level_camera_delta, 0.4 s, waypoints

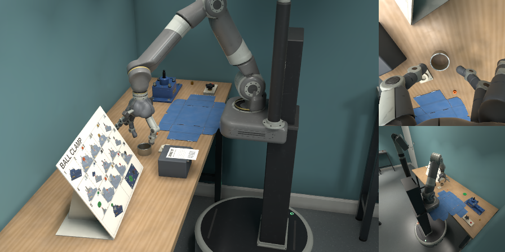R -200 876 1627, 0 100 0, -79 -1 62, 71, tips 0 -48 175, 30 124 157, 0 46 177, -30 125 157. Base. Camera 953, 0 45 89, 100 1 0

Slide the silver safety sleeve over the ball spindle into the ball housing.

R503537498500499499499t500500500i500500500m500500500r500500500 B500500500
